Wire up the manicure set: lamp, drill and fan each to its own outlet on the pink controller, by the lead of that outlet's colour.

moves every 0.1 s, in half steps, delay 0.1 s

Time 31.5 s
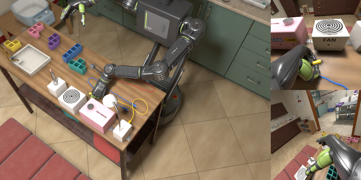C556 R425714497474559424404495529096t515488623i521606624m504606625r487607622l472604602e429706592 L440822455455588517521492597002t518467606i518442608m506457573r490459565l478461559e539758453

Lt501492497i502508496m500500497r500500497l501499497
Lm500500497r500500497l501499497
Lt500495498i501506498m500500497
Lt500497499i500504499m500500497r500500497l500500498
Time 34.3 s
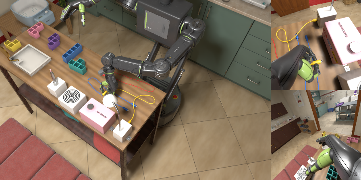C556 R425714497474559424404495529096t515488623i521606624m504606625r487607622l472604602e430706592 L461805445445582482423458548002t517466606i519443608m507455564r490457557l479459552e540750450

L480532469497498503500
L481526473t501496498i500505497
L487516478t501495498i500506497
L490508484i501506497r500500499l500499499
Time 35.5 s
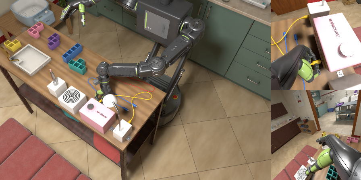C556 R425714497474559424404495529096t515488623i521606624m504606625r487607622l472604602e430706592 L454813435444581481423458547002t517466606i519443608m507455563r490458556l478458551e535753456

Lt502493497i501508496
L498498496t502492497i501509495
Lt501491496
hold
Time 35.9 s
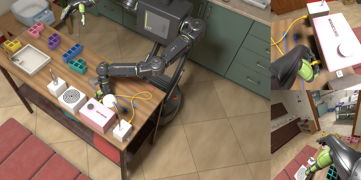C556 R425714498474559424404495529096t515488623i521606624m504606625r487607622l472604602e430706592 L453813435444581481423458547002t517466606i518443608m507455563r490458556l478458551e534753457

hold
hold
L498496499t502487494i503513493
Lt503484491i504516490
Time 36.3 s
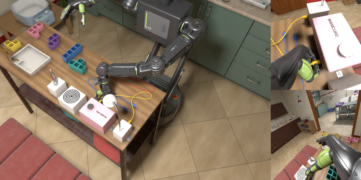C556 R425714497474559424404495529096t515488623i521606624m504606625r487607622l472604602e430706592 L453813435444581480423458547002t517466606i518443608m507455563r490458556l478458551e534753457

L497496497
L497496495t503484491i504517490
L495494493
L494494489
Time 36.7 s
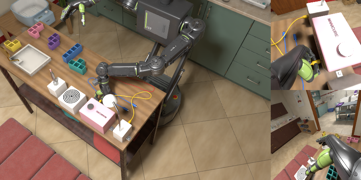C556 R425714497474559424404495529096t515488623i521606624m504606625r487607622l472604602e430706592 L453813435444581481423458547001t517465606i518442608m507455563r490458556l478458551e534753457

L492494488
L491494486
L490494484
L491496486
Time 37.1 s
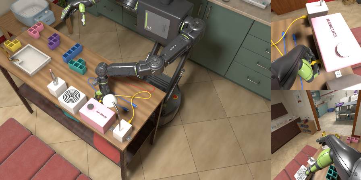C556 R425714498474559424404495529096t515488623i521606624m504606625r487607622l472604602e430706592 L452813434444581481422458547001t516465605i518442608m507455563r490458556l478458551e533753458

L494494489
hold
hold
L498496496
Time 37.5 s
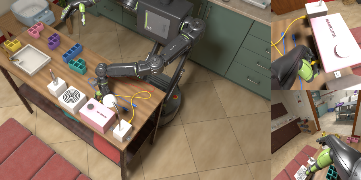C556 R425714498474559424404495529096t515488623i521606624m504606625r487607622l472604602e430706592 L452813433444581481422458547001t516464605i518442608m507455563r490458556l478458551e532753459

L503496500
L505496504
L506496505
L506496505
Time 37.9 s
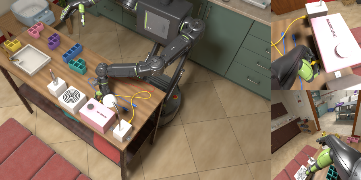C556 R425714497474559424404495529096t515488623i521606624m504606625r487607622l472604602e429706592 L452813434444581480423458547001t517465606i518442608m507455563r490458556l478458551e533753457

Lt502485492i503515491r499499499
Lt502484491i504516490
hold
hold
Ri499500500m500493500r500499500
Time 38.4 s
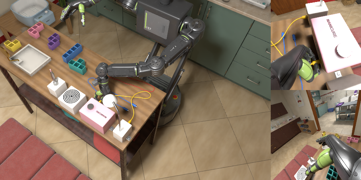C556 R425714497474559424404495529096t515488623i521606624m504606625r487607622l472604602e430706592 L452813434444581480423458548001t517465606i518443608m507455563r489457556l478458551e534753457

Ri497500500m500467494r500480501l501492504 Lt502483490i504516489
Ri495500500m501444473r501448487l503463506
Ri495500500m502448456r502437457l507439486
Rm501471460r502457447l507445457
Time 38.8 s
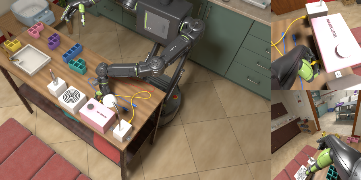C556 R425714497474559424404495529080t515488623i517605624m505561610r488569617l473581609e430706592 L452813434444581481423458548001t517465606i518443608m507455563r489457556l478458551e534753457

Rr502485460l505472453
Rm501498493r501498486
Rm501499494r500500498l500501493
Rr500500498l500500498
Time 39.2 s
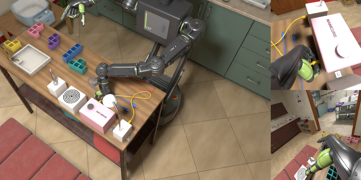C556 R425714497474559424404495529072t515488623i515605624m506544579r490540569l479538563e430706592 L452813434444581481423458548001t517465606i518443608m507455563r489457556l478458551e534753457

Rt500506502i500488502r500500496l500500498 Lt501488493i503512493
Rt500512501i500483498 Lt500496498i501504498
R503498500t500511501i500484497r500500498 L502496501t500501500i499499500
Rt500511499i500487487 L500494500t499504500i495498499
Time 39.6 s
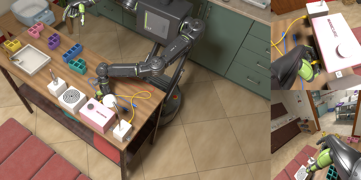C556 R425714497474559424404495529061t515493625i515594625m507543574r490540567l479539560e430706592 L453813434444581481423458547002t518465606i523442609m507455563r489457556l478458551e534753457

Rt500509495i501488485 L502494501t500506500i498495499m500500501r500500501
Rt500511489i501490488 L503494503t499513500i498485498m500501505r500501502l500501501
Rt500512484i501490494 L506492502t499510501i497484498m500502507r500502506l501502505
Rt501510486i501492498 L509484505i498491499m500502508r500501504l500502504
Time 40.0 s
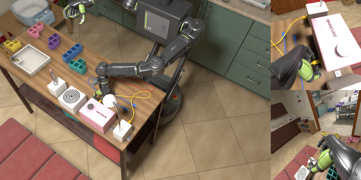C556 R425714497474559424404495529035t516510618i516576609m507543574r490540566l479539560e430706592 L452812434444581481423458548016t517475606i518432608m507456566r490458557l478459551e534753457

R507500498500498500500t501511492 L512472511t500501500i500499500m500500506r500502506l501502506
R516516488503492500500t501508498i500499500 L522446527i500503500m500500504r500501505
R525536474505484497500t500502499i501496499 L535424539l501501504
R537554461508476497500t500501499i500499500 L554424542m500500502
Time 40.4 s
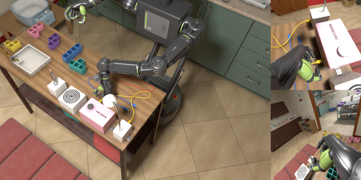C556 R427717495477560424403495525020t517522607i517570608m507543574r490540566l479539560e429706592 L456804438444580480423458548021t517478607i517427607m507457573r490460564l479461558e536750454

R545566452510470495500t500501499 L571438528498500499500r500500501l500500501
R548574446511466496500t500503500 L585458497498502496500
R548574446511466496500t500502500i500498500 L594474468497504495500e575472448
R548574446511466496500t500505499i501495498m500500497r500500497l501501498 L598484453495506493500e583472451
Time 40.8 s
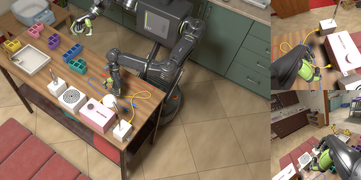C556 R435730486494566425400497506018t517523606i517568607m507543574r490540566l479539560e427708587 L468793442444581480423459549021t517478606i517428607m507457574r490460566l478461559e546744444

R549574447511466496500t501501500i500501500m499500500r500501500l500501500 L599488448497506492500e589480456
R548574449511468499500m500500501r500500501 L599488448497506492500e591488463
R546574447511468499500t500499501l500500501 L596488451497506495500e590484470
R548572446511466499500e496506444 L595488450495506493500e592484477
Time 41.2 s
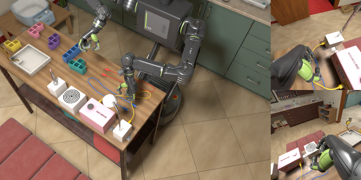C556 R447749473515573433402500479015t517525606i517568607m506543574r490540566l478540559e425710578 L491790430448583480423465554021t517478606i517428607m507457575r490460566l478461559e566740435

R548574446511466502500e497508439 L596488448495506493500
R548574446511468502500e500510433 L595488450495504493500
R548574446511468502500e501514432 L595488450495504493500
R546572445510468504500 L595486450495506493500
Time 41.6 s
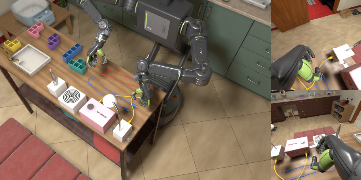C556 R456764464528578444409503458016t517525607i517569607m507543574r490540566l479539559e425712565 L509788421450584479424469558021t517478606i517428607m507457575r490460566l478461559e586737430

R546572445510468504500 L593488451495506493500
R548574446510468504500 L593488451494506495500
R548574446512468505500 L595488450494506495500
R546574445510466506500e527520417 L595488450494506495500
